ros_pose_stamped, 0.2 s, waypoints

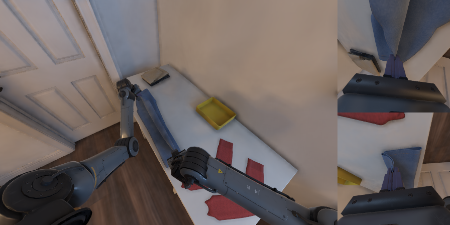R 387 138 76, 36 36 -86, -89 40 -21, 5. L 568 641 68, 51 18 -84, -81 42 -40, 4. Base. Head 40 52. Camera 217 48 676, 47 40 -79, 64 -77 0
right_pose: {position: {x: 0.3869, y: 0.1375, z: 0.0756}, orientation: {x: -0.547, y: 0.794, z: 0.049, w: 0.260}}
right_gripper: {position: 0.0045}
left_pose: {position: {x: 0.5675, y: 0.6408, z: 0.0684}, orientation: {x: -0.534, y: 0.797, z: -0.069, w: 0.272}}
left_gripper: {position: 0.0037}
base: {forward: 0.0000, left: 0.0000, turn_left: 0.000}
head: {pan: 0.699, tilt: 0.907}

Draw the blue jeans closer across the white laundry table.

right_pose: {position: {x: 0.3728, y: 0.1431, z: 0.0664}, orientation: {x: -0.541, y: 0.794, z: 0.035, w: 0.275}}
right_gripper: {position: 0.0012}
left_pose: {position: {x: 0.5621, y: 0.6439, z: 0.0601}, orientation: {x: -0.526, y: 0.793, z: -0.104, w: 0.287}}
left_gripper: {position: 0.0018}
head: {pan: 0.697, tilt: 0.908}
